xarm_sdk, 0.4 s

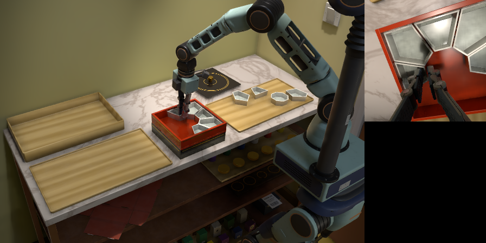R 531 248 915, 9 0 -100, -100 -2 -9, 13. Base. Camera -617 995 1830, 69 -44 -58, -54 -84 1
arm.set_servo_cartesian([531.4, 248.1, 915.4, -174.8, 0.0, -88.9])
arm.set_gripper_position(80)
base.move(0.0, 0.0, 0.0)

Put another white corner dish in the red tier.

arm.set_servo_cartesian([537.0, 223.3, 949.7, -175.9, -0.5, -84.0])
arm.set_gripper_position(77)
base.move(0.0, 0.1, 0.0)
